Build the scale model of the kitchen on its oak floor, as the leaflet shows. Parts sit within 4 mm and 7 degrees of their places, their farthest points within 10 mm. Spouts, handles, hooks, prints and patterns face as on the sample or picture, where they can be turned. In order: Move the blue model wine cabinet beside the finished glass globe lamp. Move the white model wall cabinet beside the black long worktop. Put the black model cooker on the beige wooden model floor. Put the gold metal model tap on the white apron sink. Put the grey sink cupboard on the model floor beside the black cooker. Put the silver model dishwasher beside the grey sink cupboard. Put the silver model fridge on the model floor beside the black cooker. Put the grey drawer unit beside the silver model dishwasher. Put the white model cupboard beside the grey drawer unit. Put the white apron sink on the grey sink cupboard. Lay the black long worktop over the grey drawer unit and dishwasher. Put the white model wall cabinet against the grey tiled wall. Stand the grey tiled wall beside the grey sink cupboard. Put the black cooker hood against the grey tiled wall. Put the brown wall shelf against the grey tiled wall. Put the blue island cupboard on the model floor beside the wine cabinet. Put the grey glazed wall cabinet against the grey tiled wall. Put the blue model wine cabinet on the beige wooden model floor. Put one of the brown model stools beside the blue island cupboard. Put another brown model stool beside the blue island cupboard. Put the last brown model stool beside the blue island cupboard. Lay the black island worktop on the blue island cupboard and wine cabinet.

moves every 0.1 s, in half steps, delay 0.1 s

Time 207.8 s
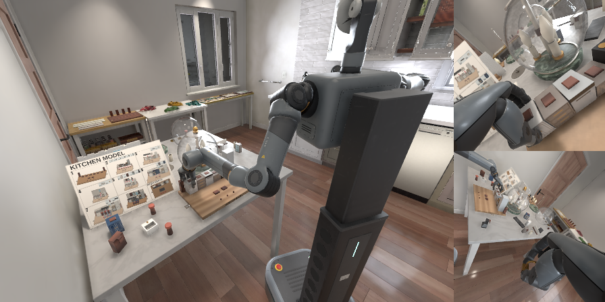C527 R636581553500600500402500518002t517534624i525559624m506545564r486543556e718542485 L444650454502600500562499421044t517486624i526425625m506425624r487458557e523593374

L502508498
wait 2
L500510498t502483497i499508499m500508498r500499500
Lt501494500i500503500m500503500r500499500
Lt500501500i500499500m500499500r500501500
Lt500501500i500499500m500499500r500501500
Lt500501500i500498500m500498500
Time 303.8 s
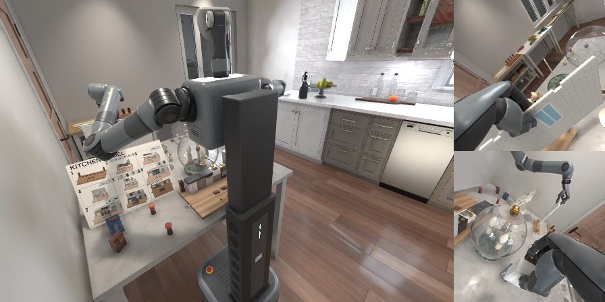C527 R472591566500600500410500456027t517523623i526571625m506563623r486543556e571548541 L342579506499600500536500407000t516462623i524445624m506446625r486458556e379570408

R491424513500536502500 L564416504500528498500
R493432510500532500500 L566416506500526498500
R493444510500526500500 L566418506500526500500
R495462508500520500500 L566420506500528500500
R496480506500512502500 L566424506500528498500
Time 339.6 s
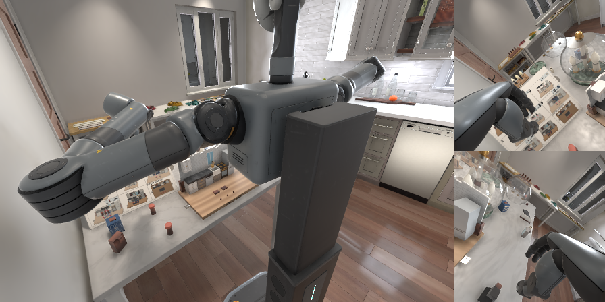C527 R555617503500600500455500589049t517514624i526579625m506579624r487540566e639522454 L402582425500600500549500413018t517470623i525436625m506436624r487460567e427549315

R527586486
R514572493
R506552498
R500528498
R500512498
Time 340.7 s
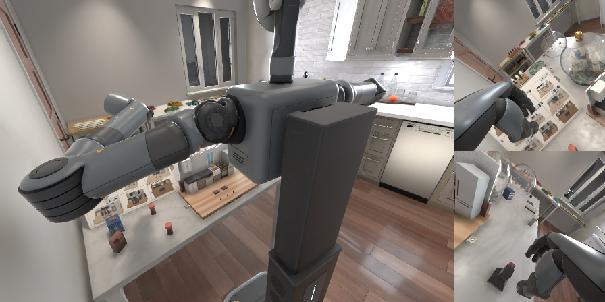C527 R559638500500600500456500590049t517514624i526579625m506579624r487540566e643544451 L402582425500600500549500413018t517470623i525436625m506436624r487460567e427549315

R488556497
R496550500
R500536500
R500520498
R500510498
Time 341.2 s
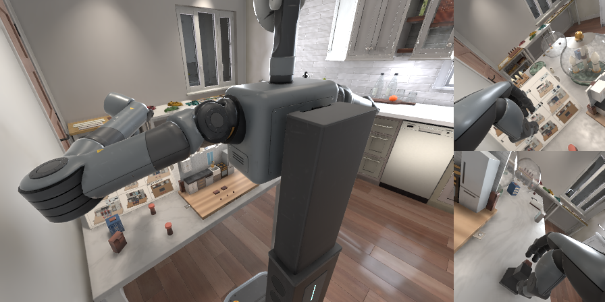C527 R555651499500600500456500590049t517514624i526579625m506579624r487540566e641560448 L402582425500600500549500413018t517470623i525436625m506436624r487460567e427549315

hold
hold
hold
Rt500505500i500495500m500495500
hold
Rt500505500i500495500m500495500
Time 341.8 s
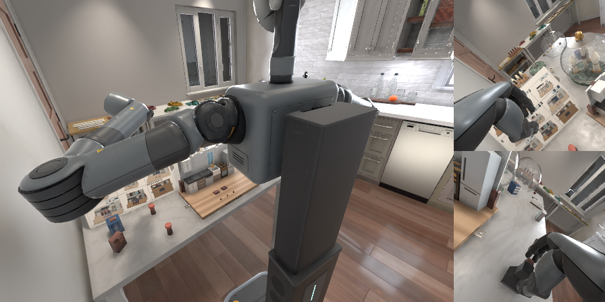C527 R555652499499600500456500590045t517516624i526577625m506577624r487540566e641561448 L402582425500600500549500413018t517470623i525436625m506436624r487460567e427549315

Rt500505500i500495500m500495500
Rt500505500i500495500m500495500
Rt500505500i500495500m500495500
Rt500505499i500495500m500495500
Rt500505499i500495500m500495500
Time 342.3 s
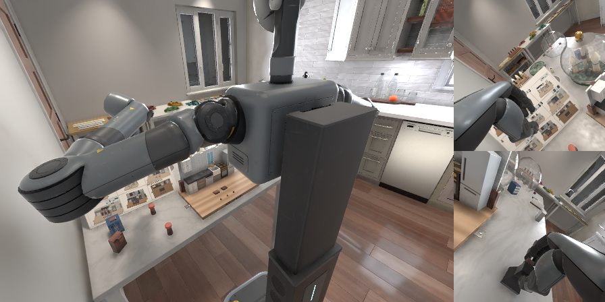C527 R555652499500600500456500590031t517523624i526570625m506570624r487540566e641561448 L402582425500600500549500413018t517470623i525436625m506436624r487460567e427549315

Rt500500499i500501500m500495500
Ri500501500m500495500
Rt500503500i500497500m500499500
Rt501509499i499494499m500498499r500500499
Rt501514498i499491498m500497498r500500497
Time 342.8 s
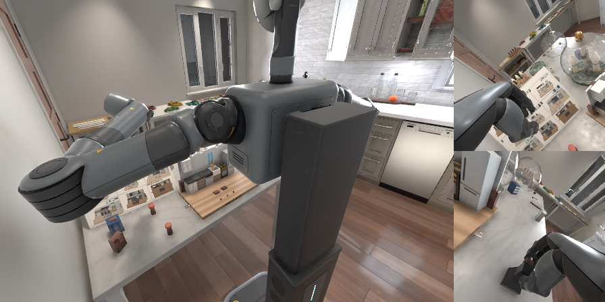C527 R555652499500600500456500590026t517524623i525568625m506564625r487540566e641561448 L402582425500600500549500413018t517470623i525436625m506436624r487460567e427549315

Rt501513497m500496498
Rt501511498i499491498r500500497
Rt502506499i499492498m500500501r500500497
Rt502507498i499491498
Rt503509498m500499500r500500497
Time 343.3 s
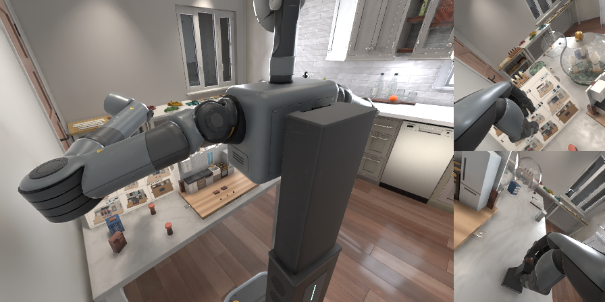C527 R555652499499600500456500590022t516526623i525568625m506561623r487540562e641561448 L402582425500600500549500413018t517470623i525436625m506436624r487460567e427549315

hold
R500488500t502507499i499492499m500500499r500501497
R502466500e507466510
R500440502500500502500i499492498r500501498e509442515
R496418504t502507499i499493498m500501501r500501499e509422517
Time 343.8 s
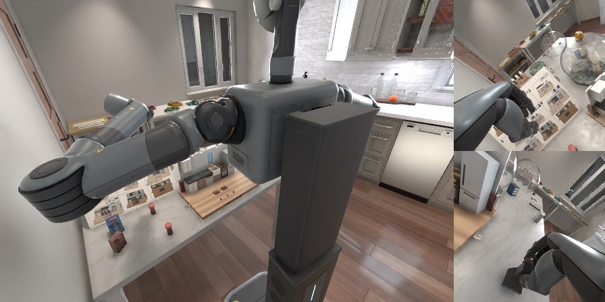C527 R556647499499600500456500590022t516526624i525568626m506561623r487541558e641558449 L402582425500600500549500413018t517470623i525436625m506436624r487460567e427549315

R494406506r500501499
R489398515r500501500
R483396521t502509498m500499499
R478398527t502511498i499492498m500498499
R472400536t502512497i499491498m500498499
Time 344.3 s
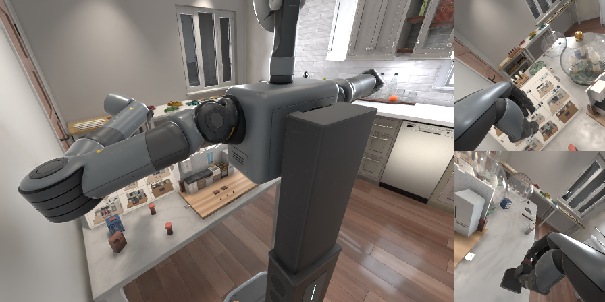C527 R553621503498600500456499590019t517528623i525566625m506561623r486543557e641534454 L402582425500600500549500413018t517470623i525436625m506436624r487460567e427549315

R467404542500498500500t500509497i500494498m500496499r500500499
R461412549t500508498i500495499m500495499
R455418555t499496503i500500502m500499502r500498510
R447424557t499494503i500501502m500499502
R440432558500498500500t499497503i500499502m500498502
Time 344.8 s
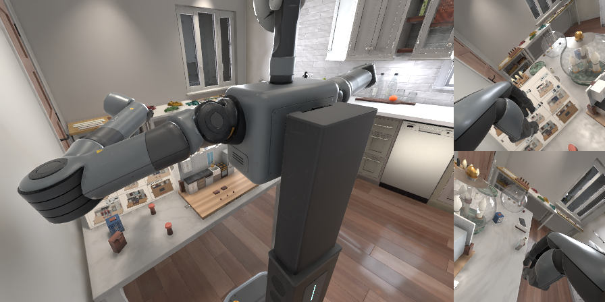C527 R542596516498600500455499589004t518537622i525558624m506557624r487541562e637528459 L402582425500600500549500413018t517470623i525436625m506436624r487460567e427549315

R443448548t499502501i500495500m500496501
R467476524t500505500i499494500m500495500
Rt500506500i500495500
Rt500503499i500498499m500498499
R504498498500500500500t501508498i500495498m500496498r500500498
